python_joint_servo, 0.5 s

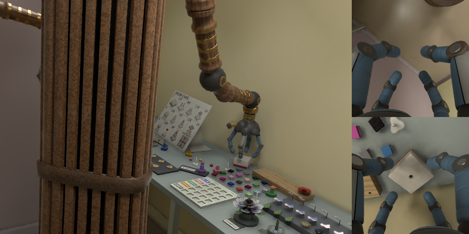R joints 21 23 8 54 -3 -78 -14, 629 -507 81, -1 0 -100, 97 -25 -1, 90, tips 0 -55 179, 55 0 179, 0 55 179, -54 0 179. L joints 98 74 -124 132 54 -78 88, 372 414 345, 0 0 -100, -71 -71 0, 60, tips 0 40 179, 40 0 179, 0 -40 179, -39 0 179. Torso joints 730. Base. Camera -1219 -431 709, 95 15 -25, 18 -98 10
right.servo_j([0.373, 0.409, 0.139, 0.950, -0.058, -1.361, -0.238])
right.gripper.move(0.090)
right.move_thumb(0.000, -0.055, 0.179)
right.move_index(0.055, 0.000, 0.179)
right.move_middle(0.000, 0.055, 0.179)
right.move_ring(-0.054, 0.000, 0.179)
left.servo_j([1.707, 1.285, -2.170, 2.311, 0.944, -1.358, 1.544])
left.gripper.move(0.060)
left.move_thumb(0.000, 0.040, 0.179)
left.move_index(0.040, 0.000, 0.179)
left.move_middle(0.000, -0.040, 0.179)
left.move_ring(-0.039, 0.000, 0.179)
torso.move(0.730)
base.move(0.000, 0.000, 0.000)

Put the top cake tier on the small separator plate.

right.servo_j([0.384, 0.449, 0.138, 0.796, -0.062, -1.238, -0.245])
right.gripper.move(0.082)
right.move_thumb(0.000, -0.050, 0.179)
right.move_index(0.050, 0.000, 0.179)
right.move_middle(0.000, 0.051, 0.179)
right.move_ring(-0.048, 0.000, 0.179)
left.gripper.move(0.061)
left.move_index(0.039, 0.000, 0.179)
left.move_ring(-0.040, 0.000, 0.179)
